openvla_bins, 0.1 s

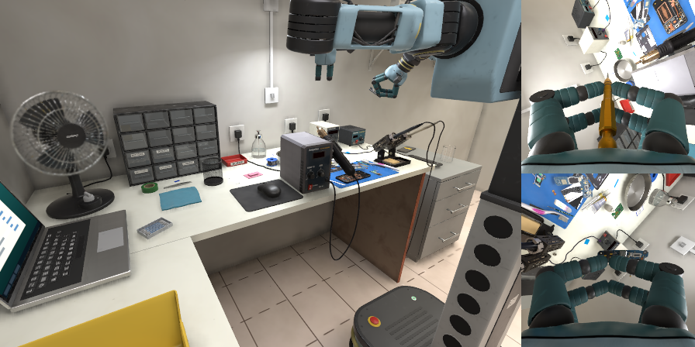R 495 -334 1123, -40 56 72, -84 -55 -4, 0, tips 19 -8 109, 19 9 109, -19 6 108, -19 -5 108. L 222 -350 941, 14 40 91, -11 92 -38, 4, tips 19 10 109, 19 -11 109, -19 -5 108, -19 6 107. Base. Camera 1214, -2 -92 -39

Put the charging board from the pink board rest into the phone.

128 128 128 128 128 128 0 128 128 128 128 128 128 128 128 128 128 128 128 128 128 128 128 128 128 0 128 128 128 128 128 128 128 128 128 128 128 128 128 128 128
